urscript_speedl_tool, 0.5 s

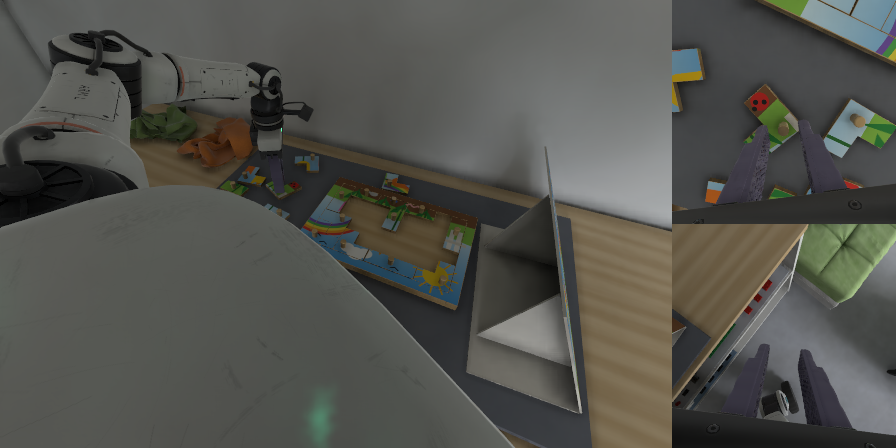R 393 265 -135, 25 97 3, 10 0 -100, 34. L -146 521 633, 0 100 0, 10 0 -99, 34. Base. Head 55 47. Camera 570, 0 73 68, 100 0 0

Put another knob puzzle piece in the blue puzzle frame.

speedl(in_tool([0.000, 0.000, 0.000, 0.00, 0.00, 0.00]), a=5) # right
rq_move(187) # right
speedl(in_tool([0.001, 0.000, 0.029, 0.00, 0.00, 0.00]), a=5) # left
rq_move(201) # left
set_base([0.000, 0.000, 0.000])
set_head([0.00, 0.00])
